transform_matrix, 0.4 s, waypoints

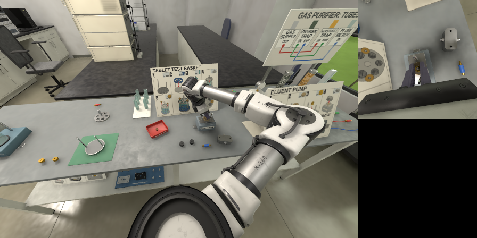R 738 -143 88, 8 -48 -87, -99 -16 0, 14. Base. Camera 250 3 558, 70 2 -72, 3 -100 0
matrix: 0.138 -0.987 0.078 0.738 -0.861 -0.158 -0.483 -0.143 0.489 -0.001 -0.872 0.088; gripper: 0.014
base: 0.000 0.000 0.000

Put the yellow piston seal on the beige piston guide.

matrix: 0.139 -0.987 0.077 0.738 -0.862 -0.158 -0.481 -0.143 0.487 0.001 -0.873 0.091; gripper: 0.029
